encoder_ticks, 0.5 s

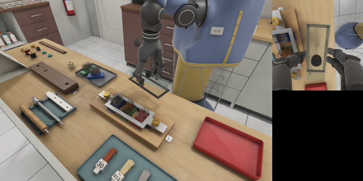R joints -9 125 15 133 -67 27 12, 503 -452 119, 0 1 -100, -69 72 1, 58, tips 0 -44 176, 15 37 178, -15 37 178. Torso joints 496. Base. Camera 1036 -486 512, -75 -3 -66, -3 100 -1
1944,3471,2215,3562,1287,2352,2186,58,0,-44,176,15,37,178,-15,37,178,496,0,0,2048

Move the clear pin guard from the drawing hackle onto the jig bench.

1866,3445,2199,3589,1330,2251,2222,44,0,-34,175,15,30,177,-15,29,176,496,0,0,2048
